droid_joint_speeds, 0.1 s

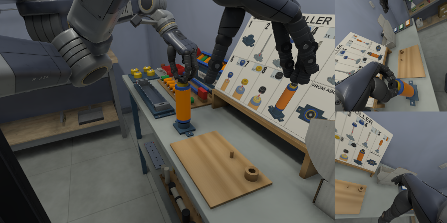R joints -65 83 50 100 -70 -98 -24, 491 -57 307, 0 0 -100, 100 0 0, 96, tips 15 -12 123, 21 106 124, 4 106 125, -13 107 122, -28 104 102. L joints 88 88 -81 116 101 -64 -14, 401 274 196, -1 0 -100, -77 64 0, 22, tips 17 -28 125, 24 -64 126, 6 -67 126, -10 -40 61, -21 -39 56. Torso joints 601. Base. Camera 379 -351 412, -4 88 -48, 100 1 -7

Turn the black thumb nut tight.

[0.00, 0.01, -0.01, -0.01, -0.01, -0.01, 0.00, 0.00, 0.000, 0.000, 0.000, 0.000, 0.000, 0.000, 0.000, 0.000, 0.000, 0.000, 0.000, 0.000, 0.000, 0.000, 0.000, -0.48, -0.28, 0.21, -0.81, 0.74, -0.98, -1.99, 0.92, 0.000, 0.000, 0.000, 0.000, 0.000, 0.000, 0.000, 0.000, 0.000, 0.000, 0.000, 0.000, 0.000, 0.000, 0.000, -0.004, 0.000, 0.000, 0.00]
